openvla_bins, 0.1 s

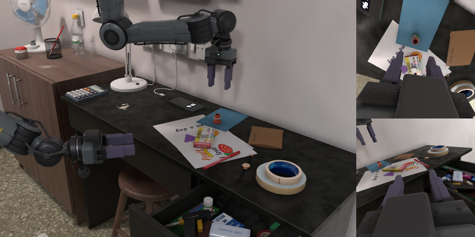R -133 70 949, 98 -8 17, 19 41 -89, 55. L 140 -118 1181, 0 91 41, 85 22 -48, 50. Base. Camera 660, 0 -91 -41

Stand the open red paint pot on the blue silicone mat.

done
